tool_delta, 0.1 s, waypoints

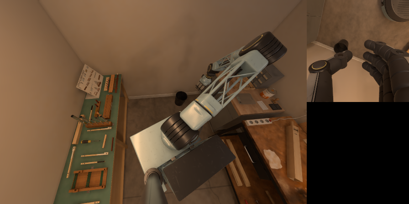R 534 902 714, 0 100 0, -88 0 -47, 24, tips 0 -25 176, 30 23 178, 0 23 178, -30 23 178. Base. Camera 1228, 0 86 51, 100 0 0

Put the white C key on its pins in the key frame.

R500500500500500500501t500499500i500499500m500499500r500499500 B500500534
